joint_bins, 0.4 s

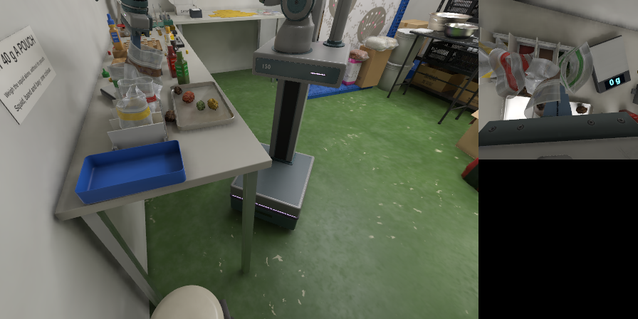R joints 86 76 90 96 89 -87 43, 494 -394 1032, 7 -26 -96, -54 -82 18, 0. Torso joints 600. Base. Camera 1029 191 1236, -69 -30 -66, -40 92 0

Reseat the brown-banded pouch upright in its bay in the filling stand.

128 128 128 128 128 128 128 0 128 128 128 128
